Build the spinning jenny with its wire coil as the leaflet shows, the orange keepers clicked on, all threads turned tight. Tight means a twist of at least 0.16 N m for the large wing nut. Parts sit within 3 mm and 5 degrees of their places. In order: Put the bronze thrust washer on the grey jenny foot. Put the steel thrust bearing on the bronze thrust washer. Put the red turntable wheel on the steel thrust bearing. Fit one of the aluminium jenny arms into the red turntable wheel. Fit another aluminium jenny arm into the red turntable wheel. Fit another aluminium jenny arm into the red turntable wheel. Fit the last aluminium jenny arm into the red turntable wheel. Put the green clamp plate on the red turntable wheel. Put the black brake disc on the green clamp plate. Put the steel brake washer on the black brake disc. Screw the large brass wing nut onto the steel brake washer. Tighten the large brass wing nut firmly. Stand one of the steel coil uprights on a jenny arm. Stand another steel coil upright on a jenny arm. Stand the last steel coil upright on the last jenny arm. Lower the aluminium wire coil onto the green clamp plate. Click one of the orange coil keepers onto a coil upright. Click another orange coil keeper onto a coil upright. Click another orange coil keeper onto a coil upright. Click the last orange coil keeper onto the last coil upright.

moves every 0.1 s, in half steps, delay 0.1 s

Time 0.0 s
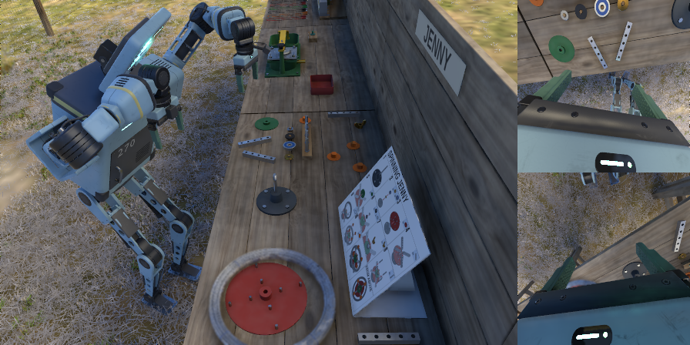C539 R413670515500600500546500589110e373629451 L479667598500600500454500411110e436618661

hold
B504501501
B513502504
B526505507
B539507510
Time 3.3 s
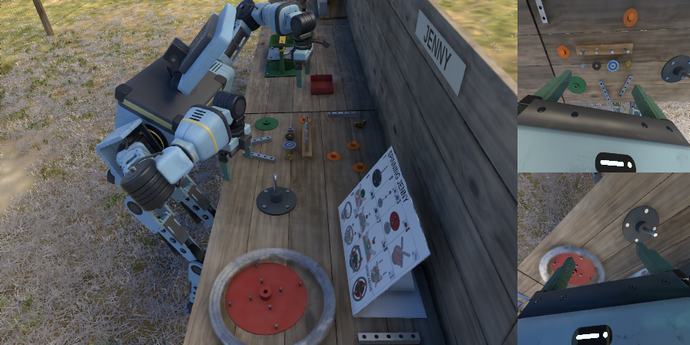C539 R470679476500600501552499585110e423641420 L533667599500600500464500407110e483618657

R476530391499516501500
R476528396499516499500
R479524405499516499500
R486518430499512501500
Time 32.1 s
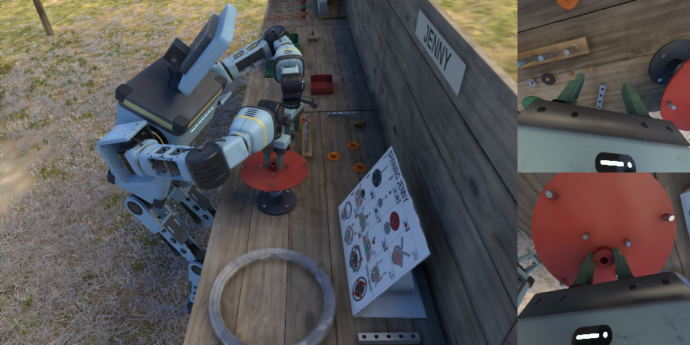C539 R497702507500600500588500453033e455647443 L518706559500600500448500414068e510639636

hold
hold
hold
hold
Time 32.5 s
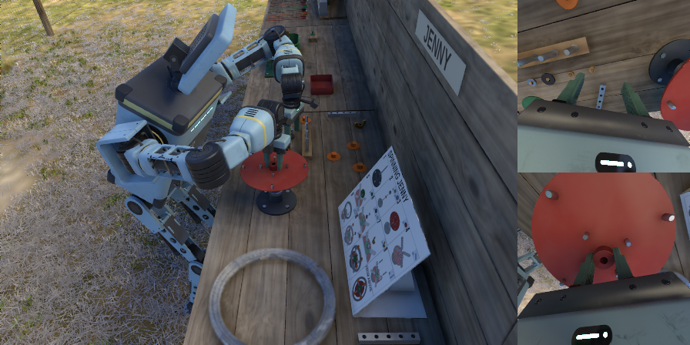C539 R497702507500600500588500453033e455647443 L518706559500600500448500414068e510639636

R499488501
Re499492501
hold
hold
R499500499
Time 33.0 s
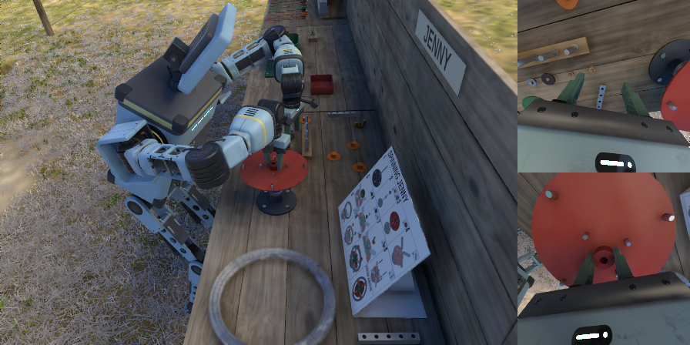C539 R497701507500600500588500453033e455647443 L518706559500600500448500414068e510639636

R500510500
R500516500
R500516500
R499516501
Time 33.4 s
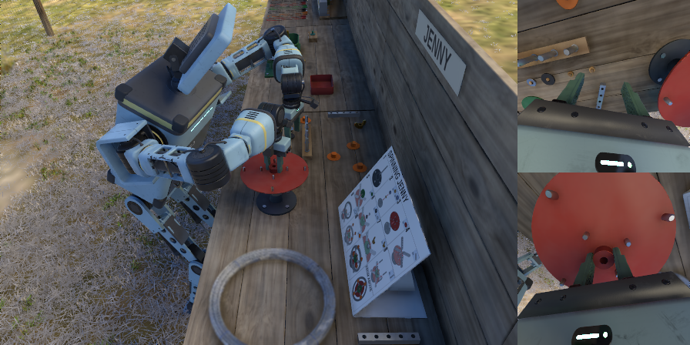C539 R498705507500600500588500453033e455649442 L518706559500600500448500414068e510639636

R499516501e501508499
R499516501e500506497
R499516499e500508497
R497512500e501504501
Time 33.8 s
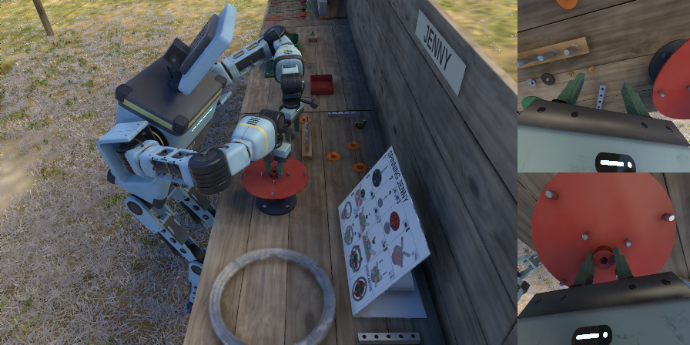C539 R498711507500600500588500453033e456652442 L518706559500600500448500414068e510640636

R499510501e501502501
Re503504503
hold
hold
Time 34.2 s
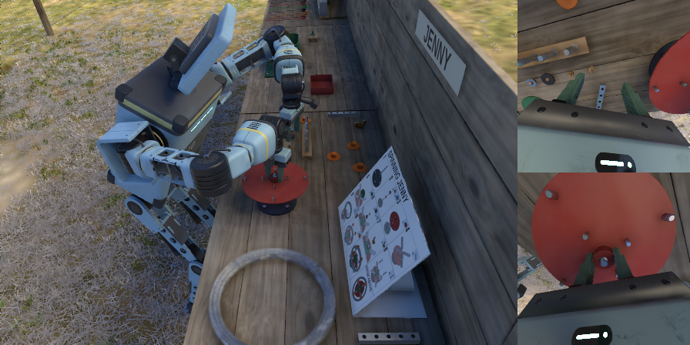C539 R497715507499600500588500453033e456654442 L518706559500600500448500414068e510640636

hold
R499504499
R499516499e501504501
R497522500e501512499
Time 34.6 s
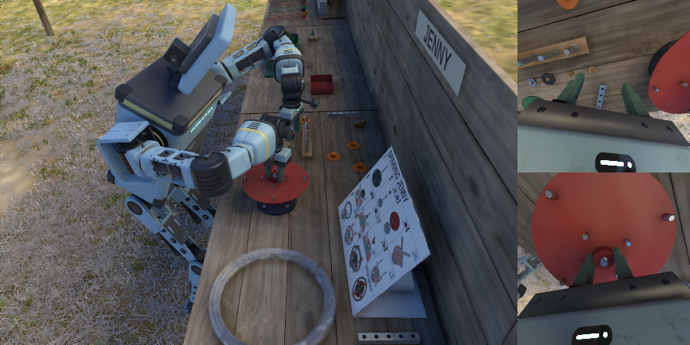C539 R498716507500600500588500453033e456654442 L518706559500600500448500414068e510639636

R499522501e503514500
R499520501e504508504
R499512501e501504501
R499500501e500502500
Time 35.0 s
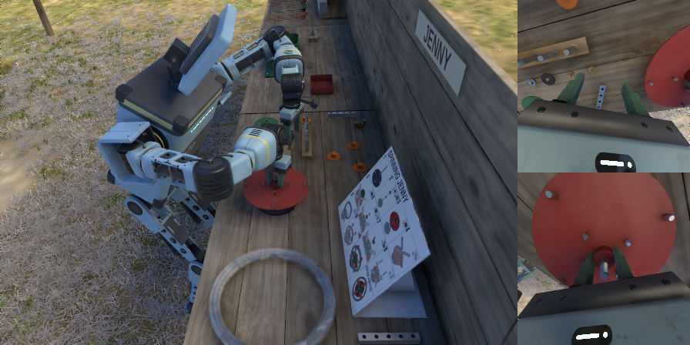C539 R498723506499600499588500453033e457657442 L518706559500600500448500414068e510640636

Re499498499
hold
hold
R499502501500502500515 L499500501500500500466
hold
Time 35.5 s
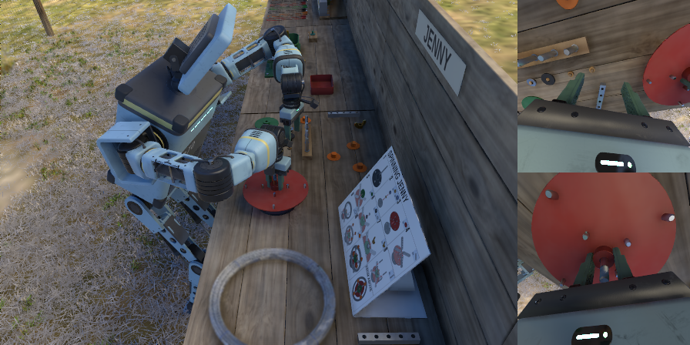C539 R498724507500600500588500453033e457658442 L518706559500600500448500414068e510639636

hold
hold
hold
hold
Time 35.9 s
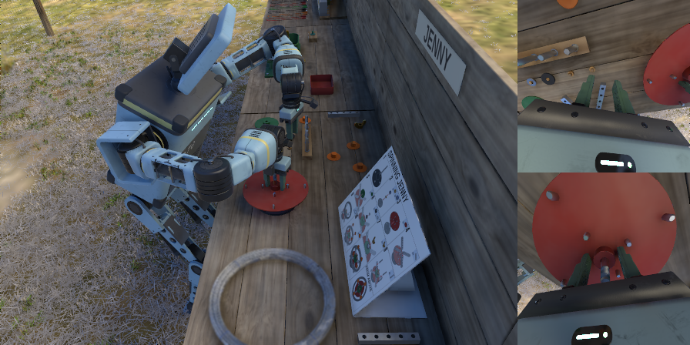C539 R497724507500600500588500452048e457658442 L518706560500600500448500414034e510640636

R499490499 L507500507500498500500
R500470497500498500500 L516504521500496500500
R501444496 L534510545500494500500
R498418490e484452494 L554516571500490500500e481518559
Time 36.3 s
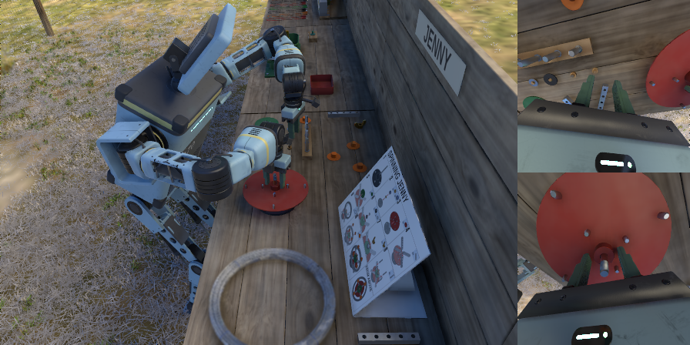C539 R497720506500600500588500453048e457657442 L520707563500600500450500413034e510640638

R492406468 L566522591500488500500
R483412436 L572522596500486500500
R476436408 L572524596500486500500
R470464388 L572524596501486499500e475524548
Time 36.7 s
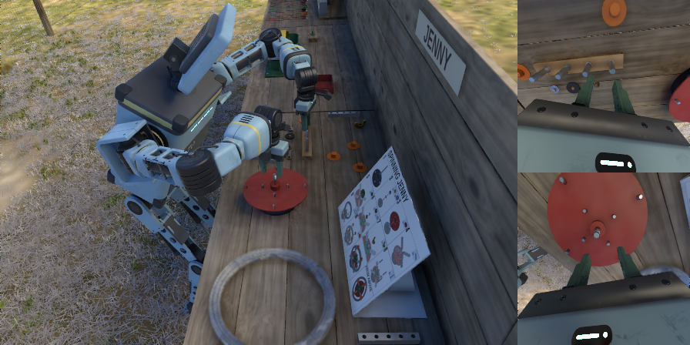C539 R495701496500600500588500453048e450648437 L535711582500600499458499409034e505646651

R468484381 L572524599501486499500e478520539
R467492380 L573522598501486499500e481522532
R468492378 L575524599500486500500e487520523
R468494378 L573524598500486500500e492516514
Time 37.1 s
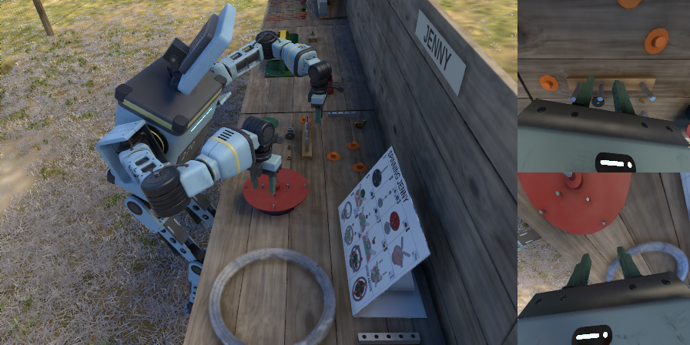C539 R487697470500600500588500453048e432649422 L551717604500600500468500405034e500652661

R470490380 L572520596501486499500
R468492384 L572524596501486499500
R475494403e437508480 L573524598500486500500
R482496431 L576524597500486500500
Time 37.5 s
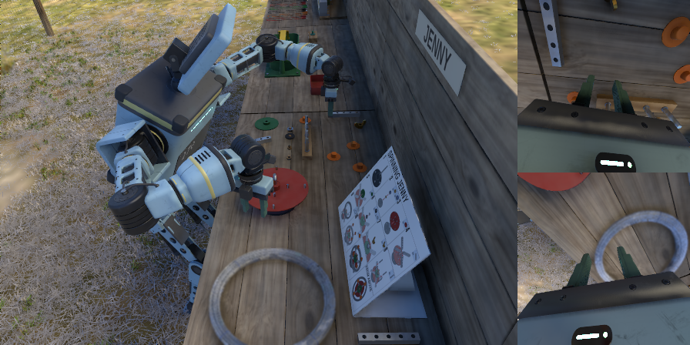C539 R480695444500600501588500453048e413653413 L567722626500600500479500402034e499656663

R491496462 L572526591501488499500
R497500486 L563532580501488499500
L552534564501490499500
L533538538501494499500
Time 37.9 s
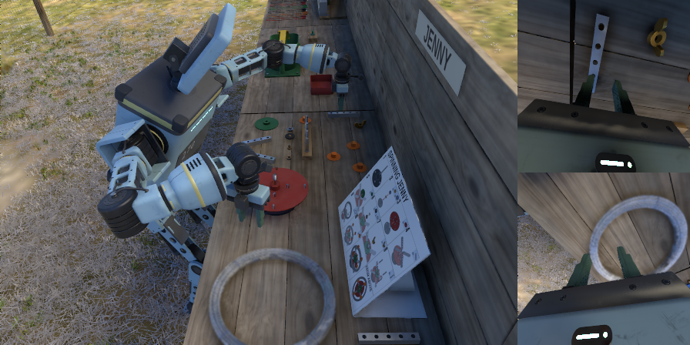C539 R479695437500600500588500453048e407653411 L581728645499600500488500401034e505661656

L513536512
L504520501
hold
hold
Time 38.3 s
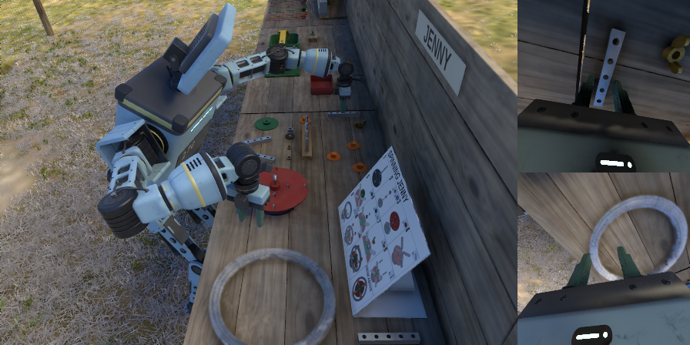C539 R479695437500600500588500453048e407653411 L584734649500600500490500401034e508666651

hold
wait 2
R501502501
hold
hold
